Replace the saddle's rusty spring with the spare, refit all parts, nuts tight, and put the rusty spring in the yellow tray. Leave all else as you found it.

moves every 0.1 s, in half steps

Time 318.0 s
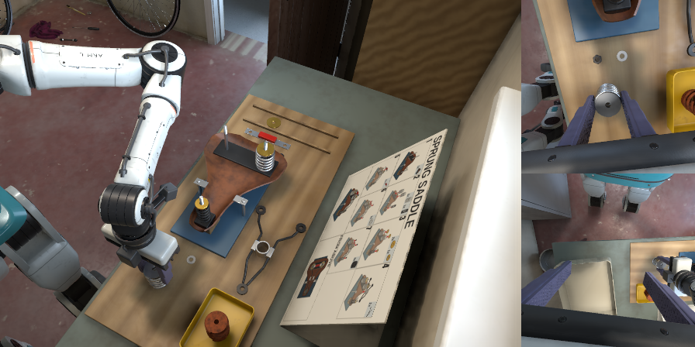C554 R405623286500600500561500579128e348567237 L451706328500600500589500455045e456635403

hold
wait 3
L500484500
L502464500
L506434501
L513408505
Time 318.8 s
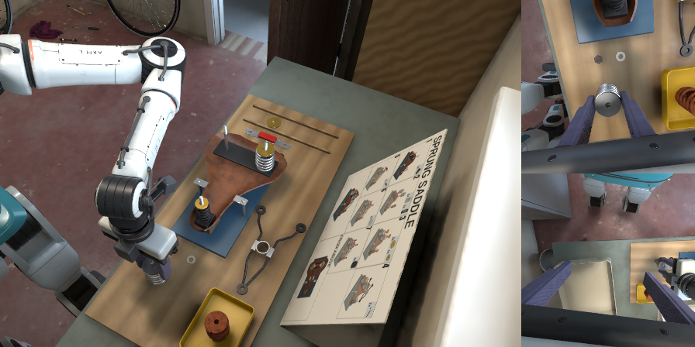C554 R405623286500600500561500579128e348567237 L452698328500600499589500455045e457632403

L529394516
L547392526
L566402541
L581418555e489462536
L586438569e485466544
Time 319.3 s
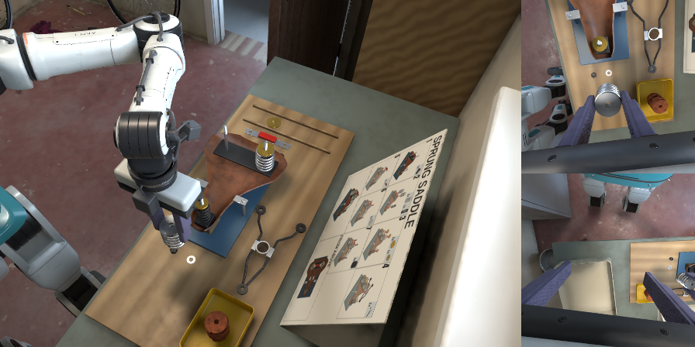C554 R405623286500600500561500579128e348566237 L466671337500600499589500455045e456621410

L583456581
L576474593
L565484601
L550494612
L536500618
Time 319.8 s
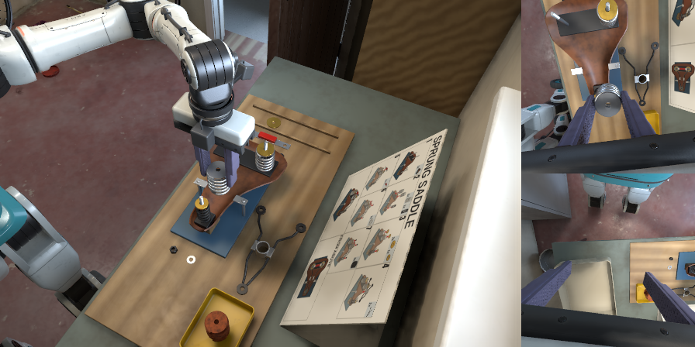C554 R405623286500600500561500579128e348567237 L484664360499600499589500455045e447618425

L520502625
L507502630e431478571
L494504630
L486506622
L483508591
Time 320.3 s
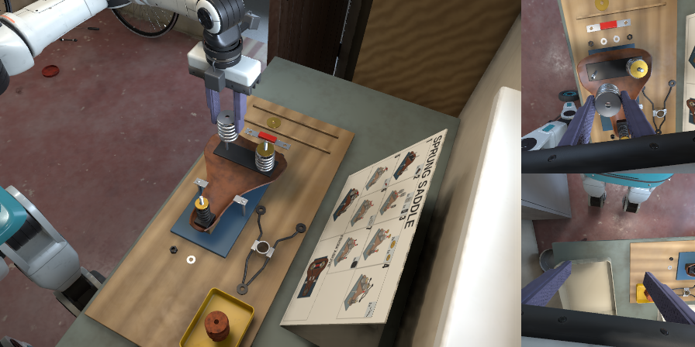C554 R405623286500600500561500579128e348567237 L486665398500600499589500455045e428613444

L486508554
L494506523
L499500506
hold
hold
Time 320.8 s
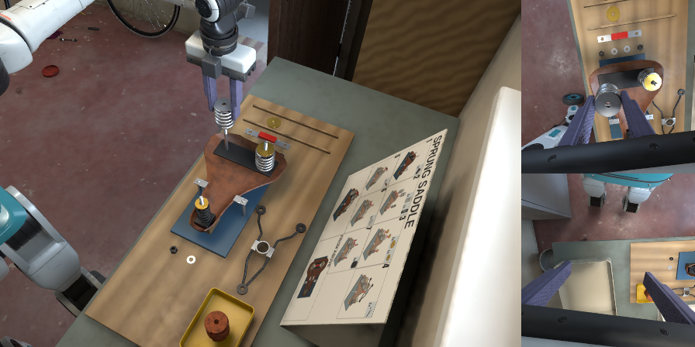C554 R405623286500600500561500579128e348567237 L484666405500600500589500455045e423611447

L500508498
L500516500
L500520500
L500522500
L500528500
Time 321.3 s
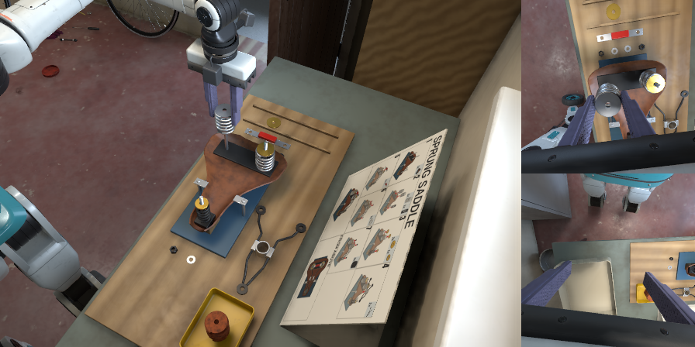C554 R405623286500600500561500579128e348567237 L484671405500600500589500455045e423611447

L500534500
L500536500
L500536500
L500536500
L500538500
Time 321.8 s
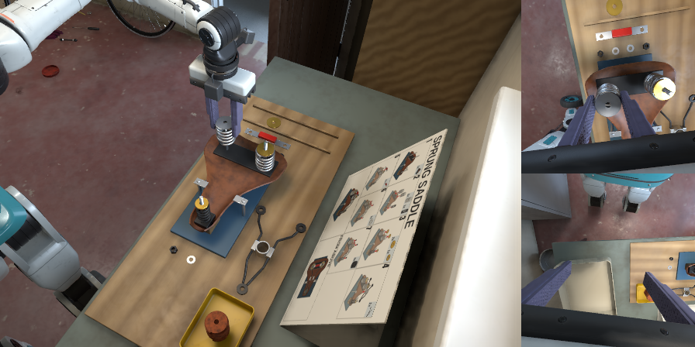C554 R405623286500600500561500579128e348567237 L484682405500600500589500455045e422611447

L500538498
L500536500
L500528500
L500522500
hold
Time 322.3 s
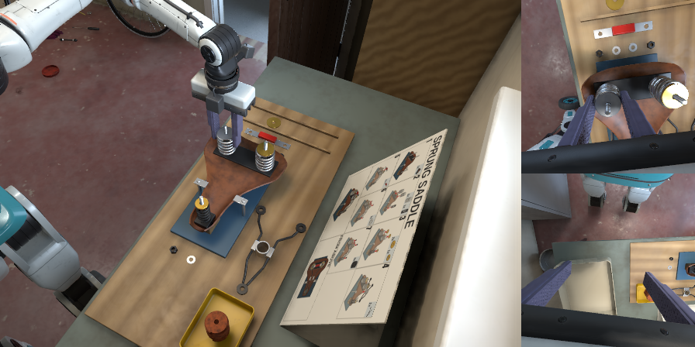C554 R405623286500600500561500579128e348567237 L484690405500600500589500455045e423611447

L500502500
hold
hold
L500500500500500500515
hold
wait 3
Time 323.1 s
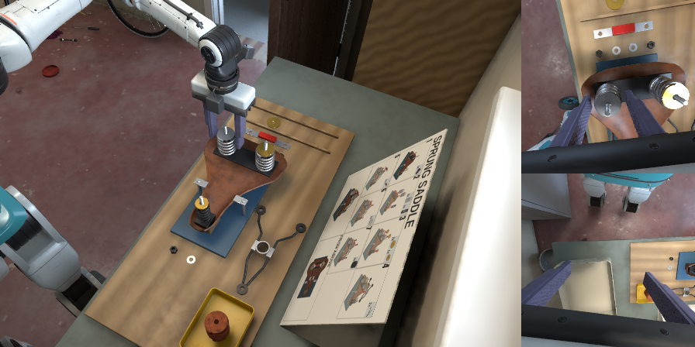C554 R405623286500600500561500579128e348567237 L484690405500600500589500455060e423611447

hold
L500492500
L500476500
L500452500
L500426500e495504503
L513426516500500500488e502510500
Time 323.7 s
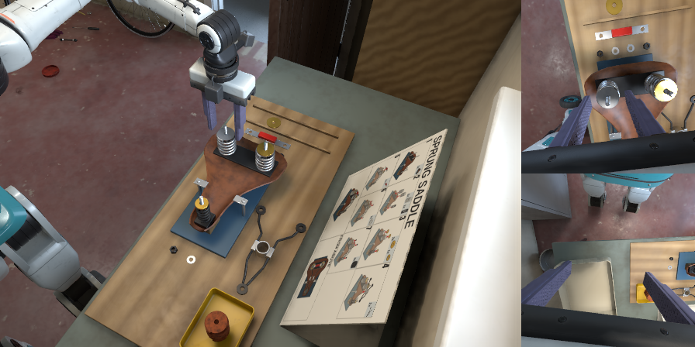C554 R405623286500600500561500579128e348567237 L485680405500600500589500455060e422611447

L536448544
L557474568
L568490581
L572500584
L572512584
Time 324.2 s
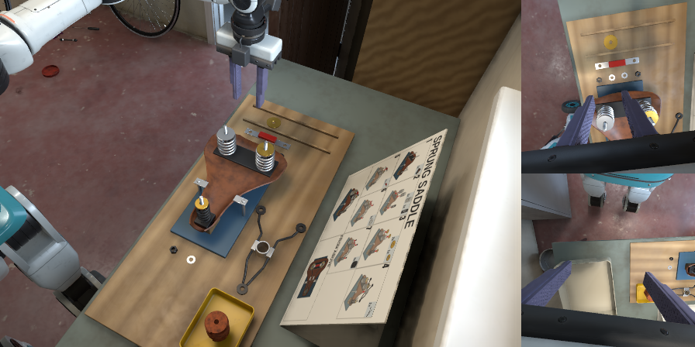C554 R405623286500600500561500579128e348567237 L499672423499600499589500455048e428613444

L567532579
L559556568
L546580555
L533596539
L522600526
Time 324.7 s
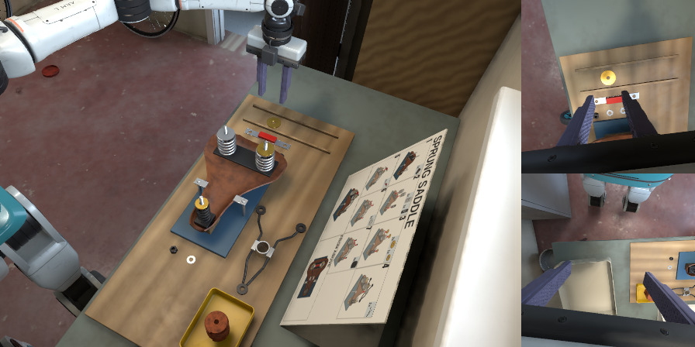C554 R405623286500600500561500579128e348567237 L513689439499600499589500455048e439617435

L513594516
L506576508
L503550503
L502528500
hold
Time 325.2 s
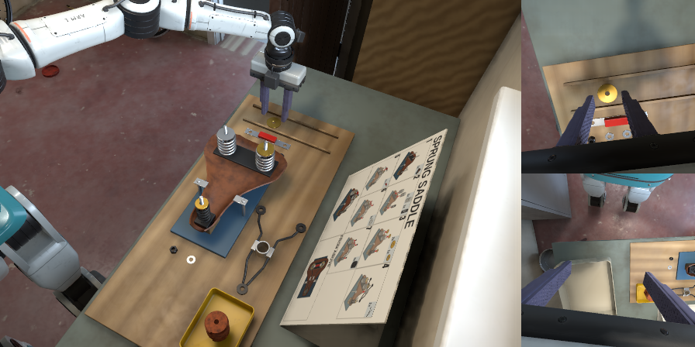C554 R405623286500600500561500579128e348567237 L515706441500600499589500455048e442622431

hold
hold
hold
L500516502
L500530502
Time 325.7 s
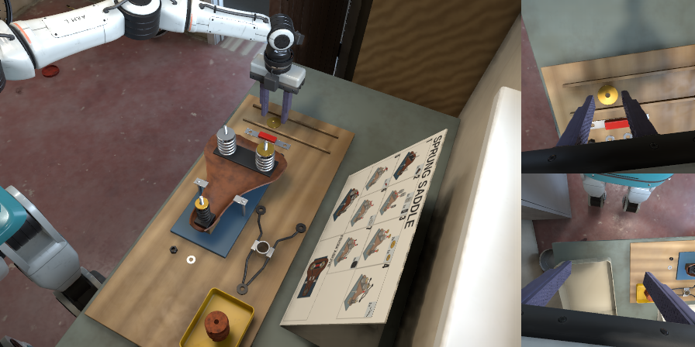C554 R405623286500600500561500579128e348567237 L515709442500600500589500455048e442623431

L500534500
L500530500
L500518500
hold
hold
L500502498500500500482
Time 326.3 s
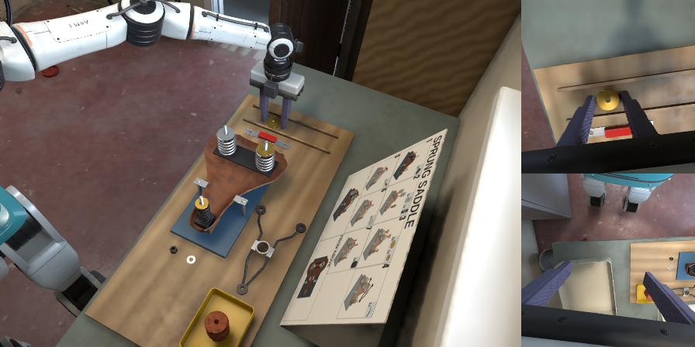C554 R405623286500600500561500579128e348567237 L515714442500600500589500455048e444625429

hold
hold
hold
hold
hold
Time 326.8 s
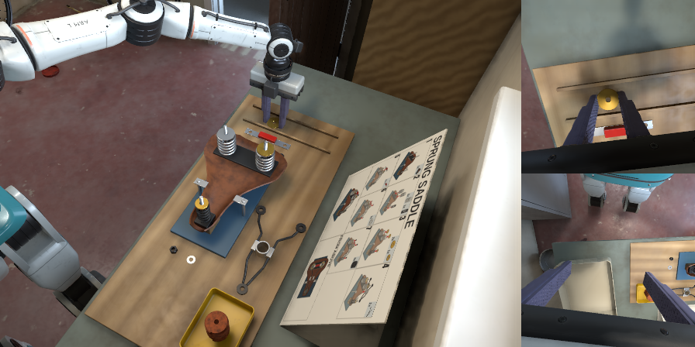C554 R405623286500600500561500579128e348567237 L515714441501600500589499455036e443625429

hold
hold
L498488500
L498470500
L498440500
L497416497
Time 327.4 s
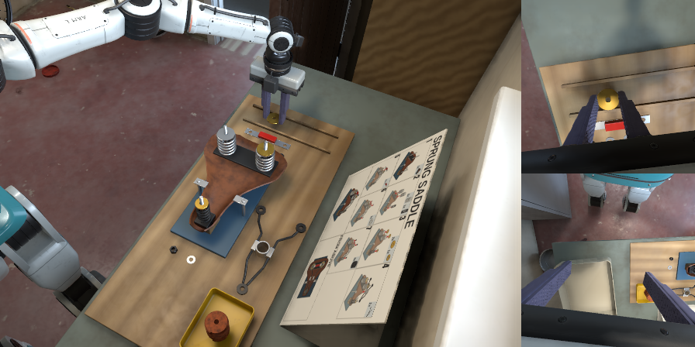C554 R405623286500600500561500579128e348567237 L514707441500600500589500455036e442622431

L492398490
L484392482
L474396471
L463404458
L449426440
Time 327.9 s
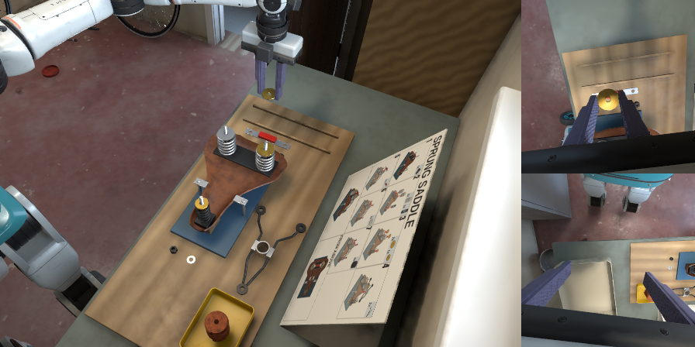C554 R405623286500600500561500579128e348567237 L509679435501600500589499455036e433614440

L436450426e463492532
L428476416
L425494411
L428504416
L438508427
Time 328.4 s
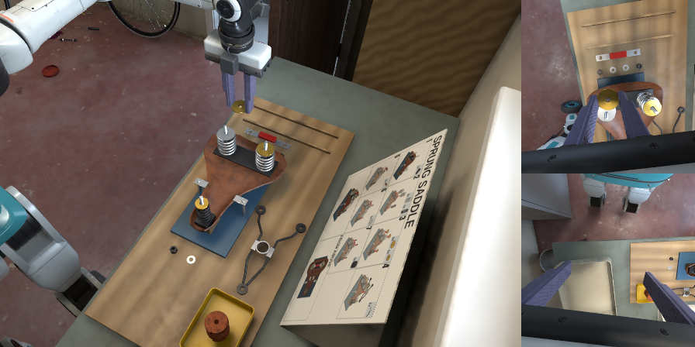C554 R405623286500600500561500579128e348567237 L491672413502600501589499455036e423611447

L455512448
L473514468
L487510484
hold
hold
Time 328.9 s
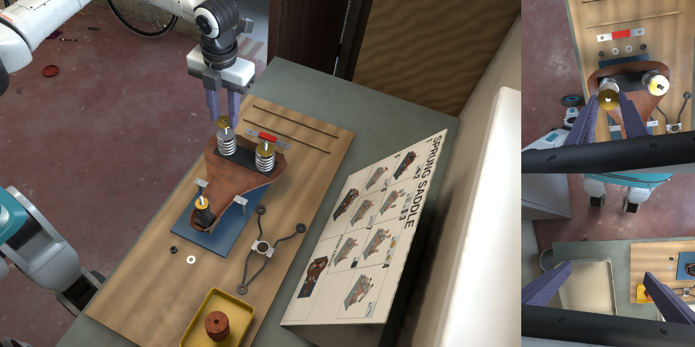C554 R405623286500600500561500579128e348567237 L484674405500600500589500455036e422611447

hold
L502508499
L502516499
L500520500
L500520500
